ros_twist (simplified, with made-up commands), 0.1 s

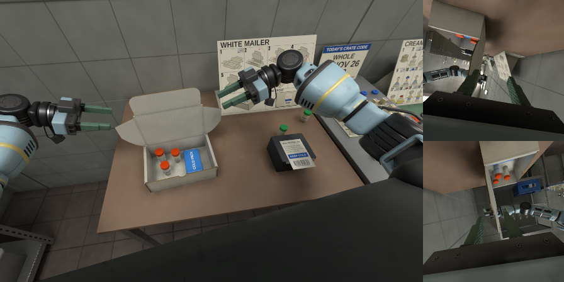R 566 -169 1019, 0 93 -37, -100 0 0, 42. L 625 196 974, 0 -93 -36, 100 0 0, 62. Base. Head -15 52. Camera 154 -20 1368, 60 -16 -79, -26 -97 0

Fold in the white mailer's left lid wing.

right_twist: {linear: {x: 0.005, y: 0.224, z: -0.017}, angular: {x: 0.00, y: 0.00, z: 0.00}}
right_gripper: {position: 0.042}
left_twist: {linear: {x: 0.000, y: 0.000, z: 0.000}, angular: {x: 0.00, y: 0.00, z: 0.00}}
left_gripper: {position: 0.062}
cmd_vel: {linear: {x: 0.000, y: 0.000}, angular: {z: 0.00}}
head: {pan: 0.00, tilt: 0.00}
